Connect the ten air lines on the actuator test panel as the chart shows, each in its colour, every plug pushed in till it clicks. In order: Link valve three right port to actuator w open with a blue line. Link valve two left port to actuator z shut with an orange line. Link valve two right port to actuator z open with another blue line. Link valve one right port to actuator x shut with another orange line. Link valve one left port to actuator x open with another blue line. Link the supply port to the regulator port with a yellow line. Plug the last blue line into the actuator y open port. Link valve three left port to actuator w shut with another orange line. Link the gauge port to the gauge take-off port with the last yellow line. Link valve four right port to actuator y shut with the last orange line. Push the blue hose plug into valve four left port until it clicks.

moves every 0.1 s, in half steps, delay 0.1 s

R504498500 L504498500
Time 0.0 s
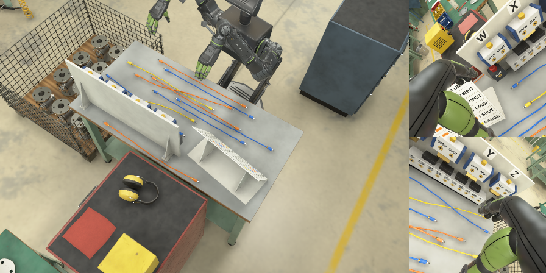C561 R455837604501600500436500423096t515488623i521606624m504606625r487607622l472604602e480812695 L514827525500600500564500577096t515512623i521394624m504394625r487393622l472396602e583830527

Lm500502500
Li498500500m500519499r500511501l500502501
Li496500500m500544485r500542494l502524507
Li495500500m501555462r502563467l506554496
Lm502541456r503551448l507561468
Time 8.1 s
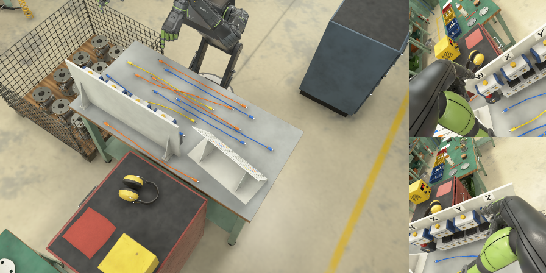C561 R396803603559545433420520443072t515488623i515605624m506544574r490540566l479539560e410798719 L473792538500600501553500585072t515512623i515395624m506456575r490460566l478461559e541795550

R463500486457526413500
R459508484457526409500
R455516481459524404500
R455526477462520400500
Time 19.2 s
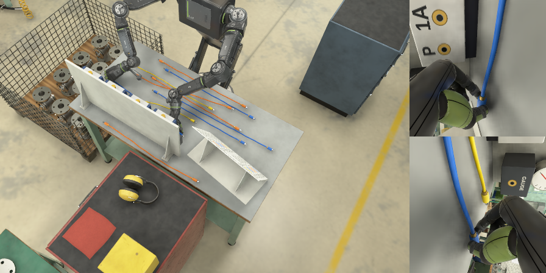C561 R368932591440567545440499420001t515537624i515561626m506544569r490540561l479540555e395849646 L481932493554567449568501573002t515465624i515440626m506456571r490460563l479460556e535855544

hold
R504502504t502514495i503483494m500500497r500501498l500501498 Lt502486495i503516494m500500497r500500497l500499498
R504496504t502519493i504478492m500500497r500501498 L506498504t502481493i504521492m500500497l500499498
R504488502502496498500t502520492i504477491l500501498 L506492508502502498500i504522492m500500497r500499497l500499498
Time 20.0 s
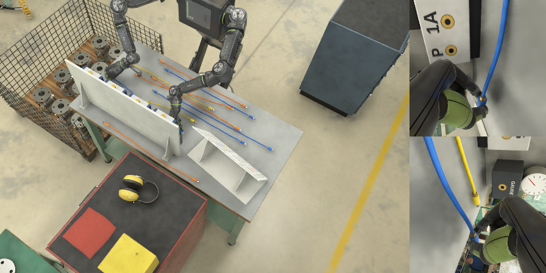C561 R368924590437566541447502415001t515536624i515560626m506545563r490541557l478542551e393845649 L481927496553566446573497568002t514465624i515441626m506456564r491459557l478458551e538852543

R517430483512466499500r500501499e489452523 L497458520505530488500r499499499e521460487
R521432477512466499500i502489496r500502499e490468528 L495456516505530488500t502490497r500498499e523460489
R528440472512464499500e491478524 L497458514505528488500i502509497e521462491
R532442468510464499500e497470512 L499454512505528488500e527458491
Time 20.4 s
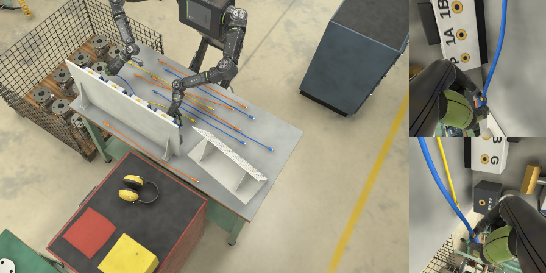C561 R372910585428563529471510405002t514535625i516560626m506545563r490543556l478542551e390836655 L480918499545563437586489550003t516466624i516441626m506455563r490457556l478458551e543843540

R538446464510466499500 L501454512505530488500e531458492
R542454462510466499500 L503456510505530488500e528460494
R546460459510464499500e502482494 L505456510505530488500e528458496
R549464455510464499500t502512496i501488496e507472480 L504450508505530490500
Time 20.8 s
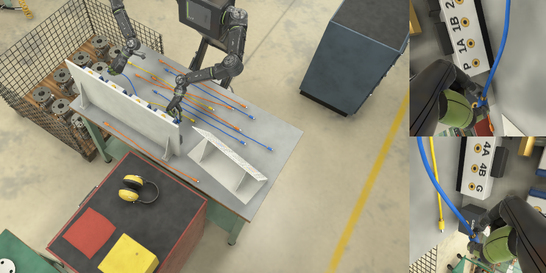C561 R380899577423562514497518402002t514536625i516560626m506545563r490543555l478542551e390830656 L479909501536562430593479530003t516466624i516441626m506455563r490457556l478458551e549835538

R551480457512466499500 L504456508505530488500
R551476455510466501500t502514496i502486496 L504452506505528488500
R551484455510464499500t502512496i502488496 L506454506505528488500
R551488453510464499500 L506452506505530488500
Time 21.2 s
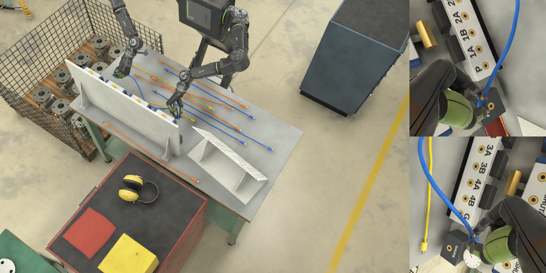C561 R390895566422562498522526406002t515536625i516560626m506545563r490543555l478542551e391825652 L479899503525562425595471508003t516466624i516441626m506455563r490457556l478458551e555825538

R551494453510464499500i502488496e516482461 L506452504505530488500e528466506
R551500453510466499500t502514496i502486496 L506454504505528488500e526474505
R551506453512466499500t502516495i502484495 L506454502505528488500e526476505
R549514453512464499500t502514496i502486496 L504454500505530488500e518468509
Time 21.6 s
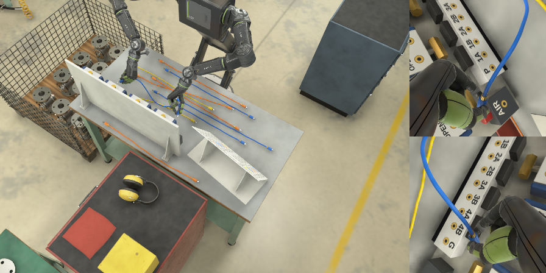C561 R401895555424563483546533417002t515536624i515560626m506545563r490543555l478542551e395821644 L480890503514562423592462486003t516466624i516441626m506455563r490457556l478458551e562817539

R545520454510464499500t502515494i503484494 L502452498505530488500t501488496i501511496e511462511
R538532458510464499500t502517494i503481493 L500452498505530488500t501489497i501510497e512480507
R530540462510464499500t502519493i503479492 L496452494505530488500e512494503
R524550469510466499500t503521492i504478492e516528467 L497458488505528486500i502511497e504500500
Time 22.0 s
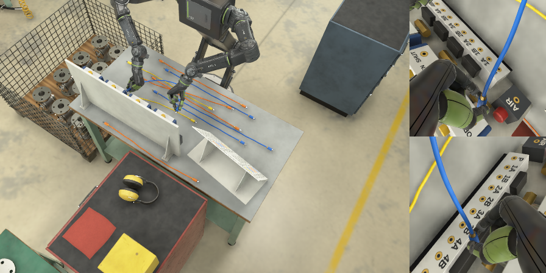C561 R411900544431566469566539436001t515536624i515560626m506545563r490543555l478542551e400821635 L479880503502564424583456465003t516466624i516441626m506455563r490457556l478458551e566811541

R517552477508470498500e509542476 L491464483505526488500i501511497
R509548484508474498500e509536480 L487474483503524490500t500490497
R502534492504484498500t502518493i502481493 L489484487502516494500
R500516498502492500500t501516494i500483493 L492492492500508496500
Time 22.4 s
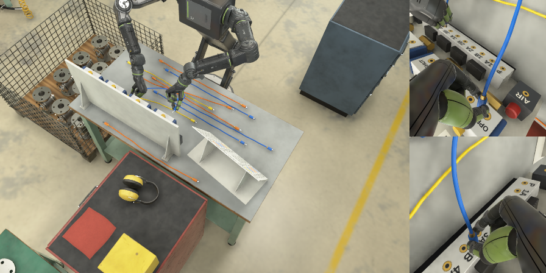C561 R414911539439568460578542453001t516536624i518560627m506545563r490543555l478542551e403827629 L477874499493567426571451449003t516465624i515440626m506455563r490457556l478458551e566811541

R502506502t501510497i500489496 L498496498500504498500
hold
hold
hold
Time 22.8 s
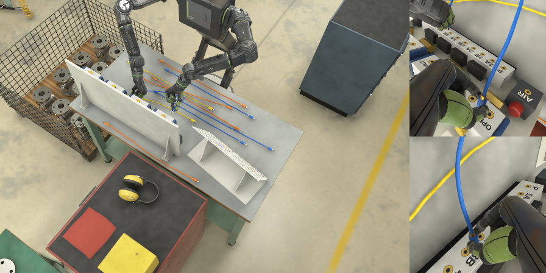C561 R414913539440569459579542455002t516536624i516560626m506545563r490543555l478542551e403829628 L476873498492567427569451447003t515465624i515440626m506455563r490457556l478458551e565812541

hold
hold
R500498504 L500498504
R500498506
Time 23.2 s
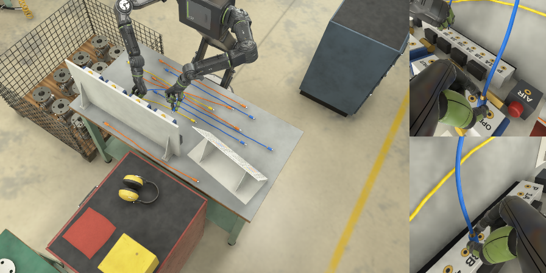C561 R414913539440569459579542455002t516536625i516560626m506545563r490543555l478542551e403829628 L476873498492567426569451447003t515465624i515440626m506455563r490457556l478458551e565812541

L500498504
hold
hold
hold
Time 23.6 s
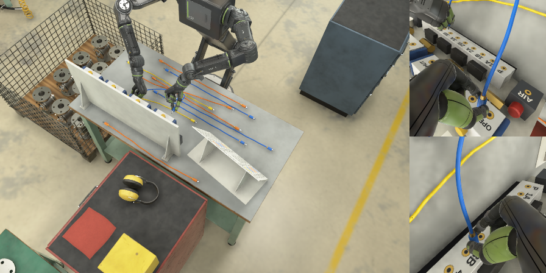C561 R414913539440569459579542455002t516536625i516560626m506545563r490543555l478542551e403829629 L476873498492567426569451447003t515465624i515440626m506455563r490457556l478458551e564812541

hold
hold
hold
hold
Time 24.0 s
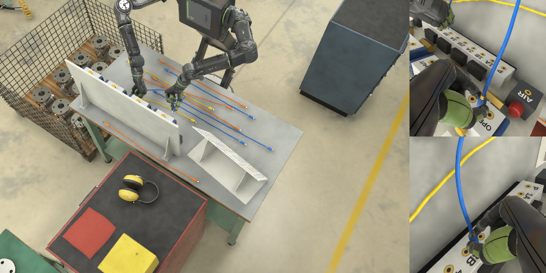C561 R414913539440569459579542455002t516536625i516560626m506545563r490543555l478542551e403829629 L476873498492567426569451447003t515465624i515440626m506455563r490457556l478458551e564812541

hold
hold
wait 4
R494506502498500500500t500514496i502487496 L502504496500504500500t500488496i502514495
R486514501496498502500t500514495i502486495e494524508 L503514488500508500500t500487496
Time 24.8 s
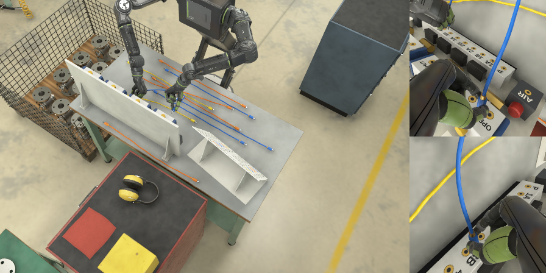C561 R414913539440569459579542455002t516536625i516560626m506545563r490543555l478542551e403829629 L476873498492567426569451447003t515465624i515440626m506455563r490457556l478458551e564812541

R480522499494498504500e489538509 L505522480500510500500
R476524499494498506500e493540510 L505522476500512500500
R480520497494498504500e500528498 L503518478502510500500
R486508493 L499510484500508500500
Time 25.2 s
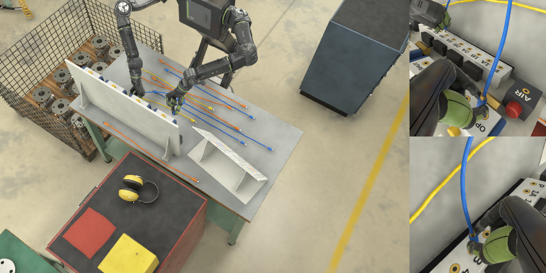C561 R410918538439566456578542455002t515536624i516561626m506545563r490543555l478542551e401835630 L477878494487568427565451442002t515465624i515441626m506455563r490457556l478458551e565816540

R490502491498500502500 L495502488
R492500492 L495500490
R494498494 L494498492
R496498496 L494498496
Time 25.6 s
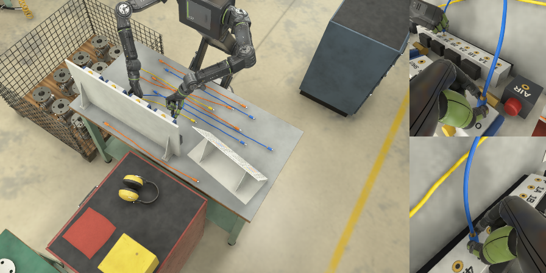C561 R407919536438564455578543454002t515536624i516561626m506545563r490543555l478542551e402836629 L476879490484568428563451440002t515465624i516441626m506455563r490457556l478458551e563819539

R498498498 L496496500
L498496500500500500500t501485495i503515495
Lt501483494i503518494
Lt501480492i503520492
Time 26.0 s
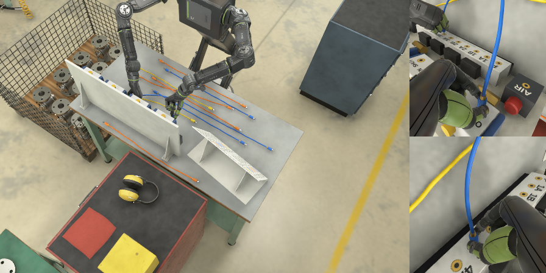C561 R407919535438564455578543454002t515536624i516561626m506545563r490543555l478542551e403837628 L475879489484568428563451440002t515465624i516441626m506455563r490457556l478458551e562819539

Lt502478491i504523490
Lt502476490i505526489
Rt500515495i502484495 Lt502474488i505528487
Rt501517494i503481494
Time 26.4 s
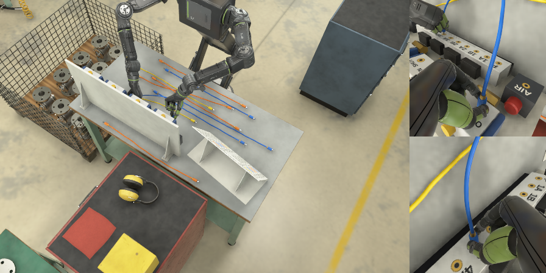C561 R407919535438564455578542454002t515536624i516561626m506545563r490543555l478542551e403837628 L475879489485568428563451440002t516464624i515441626m506455563r490457556l478458551e562819539

Rt500515495i502484495
Rt500516495i503482494 Lt501478492i503524490
Rt501519493i504480492 Lt500486495i501517494
Rt501521492i504478491 Lt500488496i501514495
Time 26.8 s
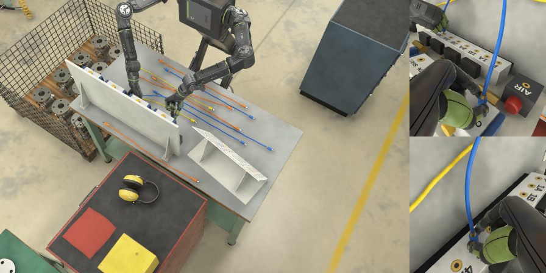C561 R407919535438564455578542454001t515536624i515561626m506545563r490543555l478542551e403837628 L475879489484568428563451440001t516464624i517441626m506455563r490457556l478458551e562819539

Lt501484494i502518493
R498498502t500515495i501484495 L498498500t501479492i504523491
R496498500t501518493i503481493 L498498498t502475490i505526489
R492498494t501521491i504478491 L494498492t502473488i505529486
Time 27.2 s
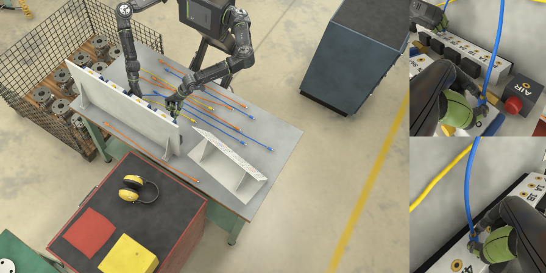C561 R407919535438564455578542454001t515537624i515560626m506545563r490543555l478542551e403837628 L475879489485568428563451440002t516464624i516441626m506455563r490457556l478458551e562819539

R489498485t502524490i505474489 L489498485t502470486i506532484
R485498481t502526488i505471487 L485498481
R483498481t502529486i506469485 L485498481t502471487
R485498483t501530485i506468484 L487500481
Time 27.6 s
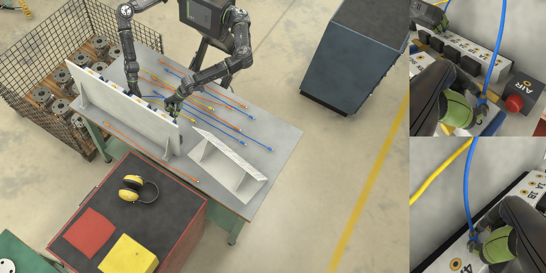C561 R406919533439565455578542454001t516537624i516560626m506545563r490543555l478542551e404837627 L474879487485568428563451440001t517464623i517441626m506455563r490457556l478458551e559821539

Rt501530486
hold
hold
R492498496t500529487i505469485 L494498494t500473487i505531485
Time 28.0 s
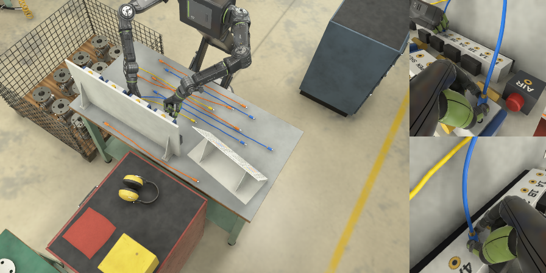C561 R405919532438565455578542454000t517537624i516560626m506545563r490543555l478542551e405838626 L473879486485568429563451440001t518464624i517441626m506455563r490457556l478458551e557821539

R496498500t500527488i505471487 L498498498t499474489i504529487
R498498504t500526489i504472488 L500498502t499476489i504528487e508490502
R500498506t500525489i504473488 L502498506t500477490i505527488
Rt501524490 L502498506i504526488
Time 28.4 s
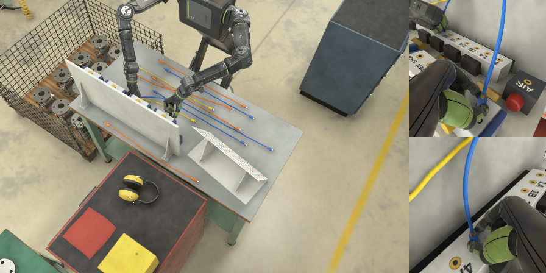C561 R405919532438564455578542454001t516537624i516560626m506545563r490543555l478542551e405837626 L474879487485568428563451440001t517464624i516441626m506455563r490457556l478458551e559820539

Ri504474488 Lt500477491i504526489
Rt500523491i502474489 Lt501478491i505525489
Rt501523491 Lt500481493i503522491
R500496504 Lt500479492i503524490
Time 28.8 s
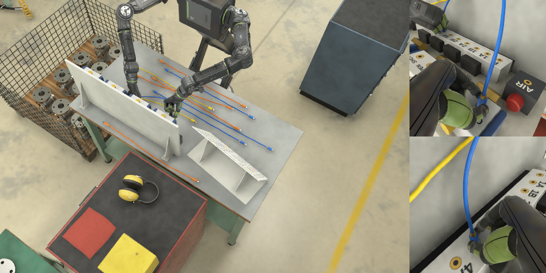C561 R405919532438564455578542454001t515537624i516560626m506545563r490543555l478542551e404837627 L474880487485568428563451440002t516464624i515441626m506455563r490457556l478458551e559820539

Lt500485495i503517494
Lt500490497i502512496
L502496506t499487496i499514495
Lt500489497i501512496
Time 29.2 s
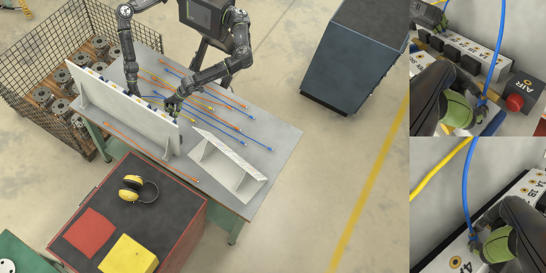C561 R405919532438564454578542454001t515537624i518561626m506545563r490543555l478542551e404837627 L474880487485568428563451440002t515465624i516441626m506455563r490457556l478458551e560819539

hold
hold
R500498502 L500496502
Rt501517494i501480493 L498496502t500492497i501509497
R498498500t501506498i500493498 L496496500t500497499i500503499
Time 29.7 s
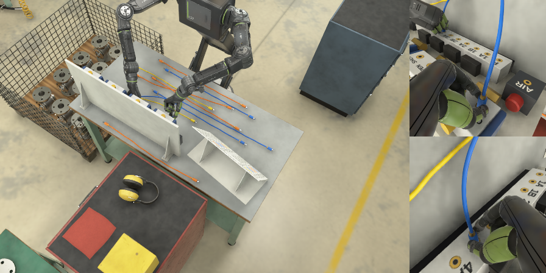C561 R405919532438564455578542454001t515537624i518561627m506545563r490543555l478542551e404837627 L474879487485568428563451440002t515465624i516440626m506455563r490457556l478458551e560819539

R496498498t500499500i500501500 L496496498t500501500i500499500
Rt500497500i501503500 Lt500503500i500497500
R498498498t499495500i500504500 Lt499506500i500496499
R506492502t499487500i499509499m500499505r500498504l501498503 L502492506t499513500i500490499m500501505r500502504l501502502
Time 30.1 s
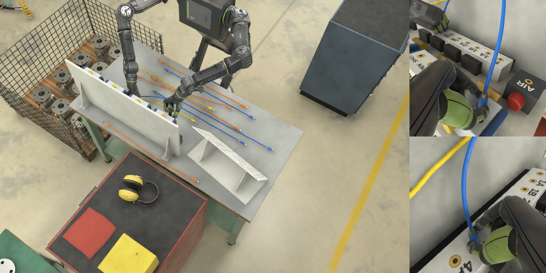C561 R404919532438564455578543454004t516535624i518564627m506545563r490543555l478542551e404837627 L473879487484568428563451440005t516466624i515438626m506455563r490457556l478458551e559820539

R514484505t500490500i498508499m500499506l500499503 L505480512500498500500t498514500i499492499m500501504l501503503
R524472509498506500500i498504499m500500506r500498507l500499504e500478498 L511462523500492502500t498513500i499496500m500501507r500502507l500502505
R533466514496514500500i498499499m500500506r500500504l500499502 L518452535498486504500t500503500m500500506r500500504
R541466518494524500500m500500505r500500502l501497504 L531454546496476508500t500497500i500501500m500500506r500500504l500500503
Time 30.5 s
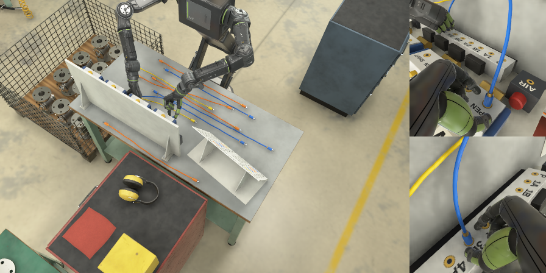C561 R407915533437564456577542451018t515525624i516571626m506544569r490541561l478541555e404835627 L474874489487568427566451443023t514481624i515430625m507456569r490459561l478461555e561817539

R545474523490532499500m500499504r500500502l501498503 L543470553495468512500m500501503e551456517
R547482525488534499500m500500502 L553494553495464512500t500496501m500500502r500500502l501500502
R544488529488536499500r500500502l500500502 L561514550495464512500r500500502
R542494532488538499500r500500502 L566528544495464512500t500499500l500500502
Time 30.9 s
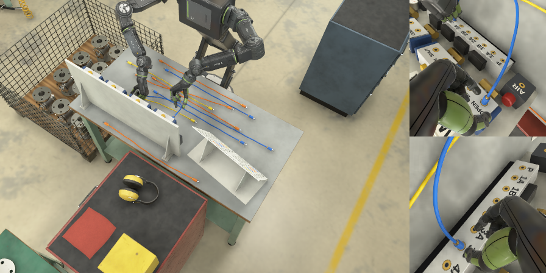C561 R416910538428562467564538433017t515524624i515570625m506544574r490541564l479538558e403835628 L485870500499564423581455462018t515476624i515430625m507457573r490459564l479461558e572808543

R542498532488536499500 L568534538495464514500r500501501
R540500534488536499500r500499501l500501501e517524481 L568540532495462514500l500500501
R538502538488536499500r500499501e519520479 L569544528495462512500
R536506542490536499500 L567544522495464512500e544552502
